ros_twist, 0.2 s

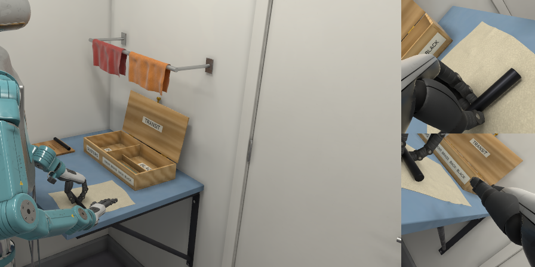R 330 -158 819, 31 28 -91, 67 62 42, 30, tips 56 104 75, 26 143 97, 4 154 102. L 306 58 816, 4 1 -100, -99 -11 -4, 12, tips 15 -33 124, 19 -59 125, 4 -59 125. Base. Camera -52 -1382 1675, 49 80 -36, 87 -49 9

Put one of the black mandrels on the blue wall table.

right_twist: {linear: {x: 0.000, y: 0.000, z: 0.000}, angular: {x: 0.00, y: 0.00, z: 0.00}}
right_gripper: {position: 0.030}
right_thumb: {thumb_x: 0.000, thumb_y: 0.000, thumb_z: 0.000}
right_index: {index_x: 0.000, index_y: 0.000, index_z: 0.000}
right_middle: {middle_x: 0.000, middle_y: 0.000, middle_z: 0.000}
left_twist: {linear: {x: 0.000, y: 0.000, z: -0.002}, angular: {x: 0.00, y: 0.00, z: 0.00}}
left_gripper: {position: 0.000}
left_thumb: {thumb_x: -0.013, thumb_y: 0.090, thumb_z: 0.040}
left_index: {index_x: 0.002, index_y: -0.067, index_z: 0.028}
left_middle: {middle_x: -0.003, middle_y: -0.046, middle_z: 0.019}
cmd_vel: {linear: {x: 0.000, y: 0.000}, angular: {z: 0.00}}
